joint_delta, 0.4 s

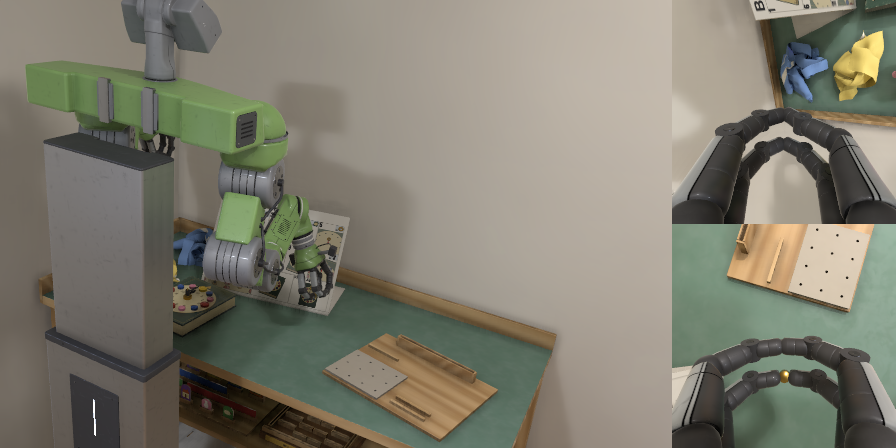R joints -16 -31 78 56 24 -134 -126, 443 -202 937, 4 -42 -91, -100 -9 0, 0, tips 18 -7 129, 18 4 129, -18 11 129, -18 -11 130. L joints 35 -10 95 48 67 -134 14, 530 426 1190, 52 1 -85, -84 17 -51, 0, tips 19 4 146, 18 -5 145, -18 -5 146, -18 4 146. Torso joints 781. Base. Camera -1028 -926 1816, 84 40 -37, 46 -88 9

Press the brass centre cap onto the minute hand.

R313544528410547454628500t500510493i500485489m500484490r500516490 L500500500500501500500500t500470480i500539471m500539470r500461470 B500500500
